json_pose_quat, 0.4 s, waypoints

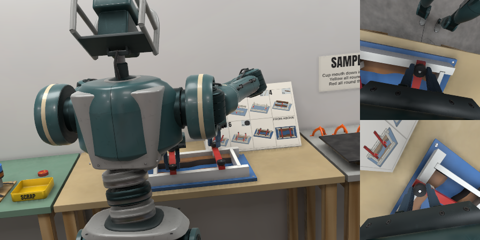R 573 -194 983, 0 0 -100, -57 -82 0, 31. L 339 -55 983, 0 0 -100, -15 99 0, 29. Base. Camera -1077 -332 1550, 95 16 -26, 14 -99 -9
{"right": {"position": [0.573, -0.194, 0.983], "rotation": [0.000, 0.954, -0.298, -0.001], "gripper": 0.031}, "left": {"position": [0.339, -0.055, 0.983], "rotation": [0.000, 0.076, -0.997, 0.001], "gripper": 0.029}, "base": [0.000, 0.000, 0.000]}

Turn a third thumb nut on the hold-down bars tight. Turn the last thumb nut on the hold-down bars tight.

{"right": {"position": [0.574, -0.195, 0.984], "rotation": [0.000, 0.741, -0.672, -0.001], "gripper": 0.000}, "left": {"position": [0.341, -0.053, 0.983], "rotation": [-0.004, -0.350, -0.937, 0.001], "gripper": 0.000}}
